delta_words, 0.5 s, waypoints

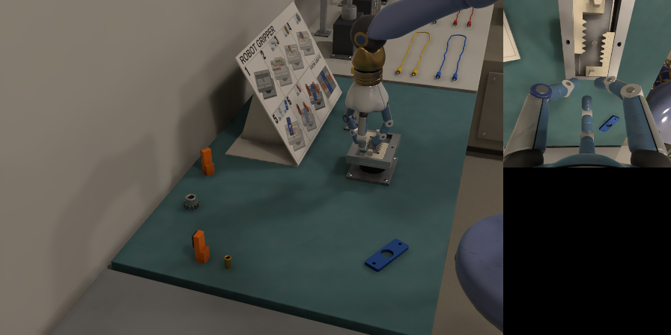R 226 707 1205, 3 100 2, 66 -1 -75, 26, tips 0 -21 146, 19 10 147, -19 10 146. Camera 817, -2 54 84, 100 4 0

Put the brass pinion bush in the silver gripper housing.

R left 147 up 6 near 136 cw 6 tipleft 1 open 1t500500500i500500499m500500500
